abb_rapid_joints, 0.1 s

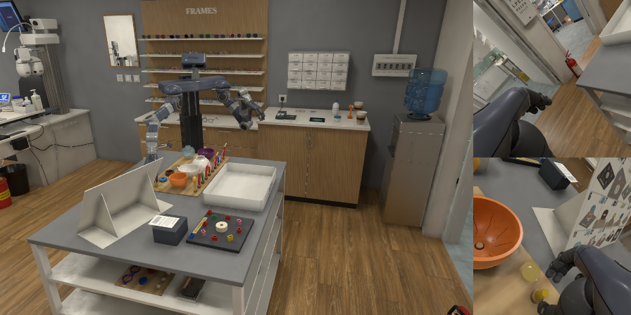R joints 50 76 -72 29 64 -50 7, 648 -577 903, 0 1 -100, 89 -46 -1, 35, tips 15 22 124, 23 72 125, 6 72 125, -10 40 66, -21 39 60. L joints 52 41 -33 135 28 -114 19, 416 288 1063, 22 3 -98, -96 -17 -22, 96, tips 15 12 123, 21 -106 124, 4 -106 125, -13 -107 122, -28 -104 102. Torso joints 579. Base. Camera 2282 -1045 1688, -79 49 -38, 53 85 -2
T_ROB_R: MoveAbsJ [49.6,76.4,-72.2,29.2,63.9,-49.8,7.2], vmax, fine, tool0;
T_ROB_R: g_MoveTo 35.2;
T_ROB_R: Set_thumb [14.7,22.0,124.2];
T_ROB_R: Set_index [23.3,72.2,124.9];
T_ROB_R: Set_middle [6.5,72.2,125.1];
T_ROB_R: Set_ring [-9.7,40.0,66.1];
T_ROB_R: Set_little [-21.5,39.4,59.6];
T_ROB_L: MoveAbsJ [52.0,40.6,-32.8,134.7,28.1,-113.5,18.8], vmax, fine, tool0;
T_ROB_L: g_MoveTo 96.0;
T_ROB_L: Set_thumb [15.0,12.0,123.1];
T_ROB_L: Set_index [21.1,-105.7,124.2];
T_ROB_L: Set_middle [4.0,-106.2,125.3];
T_ROB_L: Set_ring [-12.5,-106.9,121.5];
T_ROB_L: Set_little [-28.2,-104.4,102.2];
Set_torso [579.1];
Set_base [0.0,0.0,0.0];

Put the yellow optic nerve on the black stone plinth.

T_ROB_R: MoveAbsJ [49.6,75.4,-72.3,28.5,63.3,-48.3,6.7], vmax, fine, tool0;
T_ROB_R: g_MoveTo 26.4;
T_ROB_R: Set_thumb [14.7,27.0,124.2];
T_ROB_R: Set_index [23.3,69.2,124.9];
T_ROB_R: Set_middle [6.5,67.2,125.1];
T_ROB_R: Set_ring [-9.7,40.0,66.2];
T_ROB_R: Set_little [-21.1,39.1,59.4];
Set_base [0.1,0.2,0.0];
